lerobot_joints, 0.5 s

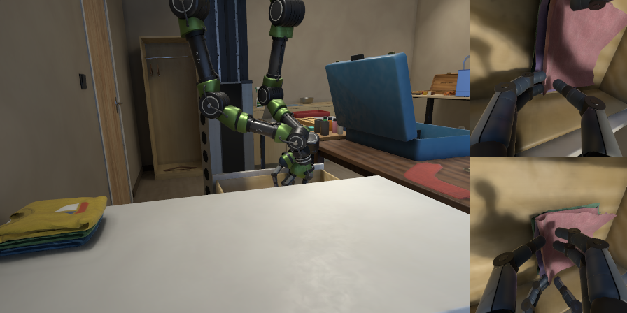R joints -45 6 69 14 -62 144, 338 41 711, -17 -36 -92, -20 -90 39, 11, tips 0 -13 144, 12 18 146, -12 13 146. L joints 4 -25 85 64 -86 55, 225 72 711, 0 -43 -90, -16 -89 42, 11, tips 0 15 145, 12 -13 146, -12 -14 146. Torso joints 700. Base. Camera 1216 -645 1149, -86 44 -24, 47 88 -4
{"right_j1.pos": -44.6, "right_j2.pos": 5.8, "right_j3.pos": 68.6, "right_j4.pos": 14.3, "right_j5.pos": -62.5, "right_j6.pos": 144.3, "right_grip.pos": 9, "right_thumb_x.pos": 0.0, "right_thumb_y.pos": -12.9, "right_thumb_z.pos": 144.0, "right_index_x.pos": 11.5, "right_index_y.pos": 18.1, "right_index_z.pos": 145.7, "right_middle_x.pos": -11.5, "right_middle_y.pos": 13.0, "right_middle_z.pos": 145.8, "left_j1.pos": 3.6, "left_j2.pos": -24.8, "left_j3.pos": 85.1, "left_j4.pos": 63.7, "left_j5.pos": -85.9, "left_j6.pos": 54.7, "left_grip.pos": 9, "left_thumb_x.pos": 0.0, "left_thumb_y.pos": 15.1, "left_thumb_z.pos": 144.5, "left_index_x.pos": 11.5, "left_index_y.pos": -12.5, "left_index_z.pos": 146.5, "left_middle_x.pos": -11.5, "left_middle_y.pos": -13.6, "left_middle_z.pos": 146.0, "t1.pos": 699.8, "forward.pos": 0.0, "left.pos": 0.0, "turn_left.pos": 0.0}

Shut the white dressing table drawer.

{"right_j1.pos": -45.0, "right_j2.pos": 6.5, "right_j3.pos": 67.8, "right_j4.pos": 14.2, "right_j5.pos": -62.3, "right_j6.pos": 144.7, "right_grip.pos": 19, "right_thumb_x.pos": 0.0, "right_thumb_y.pos": -21.7, "right_thumb_z.pos": 145.9, "right_index_x.pos": 11.5, "right_index_y.pos": 20.1, "right_index_z.pos": 146.8, "right_middle_x.pos": -11.5, "right_middle_y.pos": 20.2, "right_middle_z.pos": 146.2, "left_j1.pos": 5.4, "left_j2.pos": -24.5, "left_j3.pos": 85.1, "left_j4.pos": 62.8, "left_j5.pos": -87.4, "left_j6.pos": 54.2, "left_grip.pos": 20, "left_thumb_x.pos": 0.0, "left_thumb_y.pos": 21.4, "left_thumb_z.pos": 145.6, "left_index_x.pos": 11.5, "left_index_y.pos": -20.2, "left_index_z.pos": 146.6, "left_middle_x.pos": -11.5, "left_middle_y.pos": -20.5, "left_middle_z.pos": 146.8, "t1.pos": 699.8, "forward.pos": -0.1, "left.pos": 0.1, "turn_left.pos": 0.0}
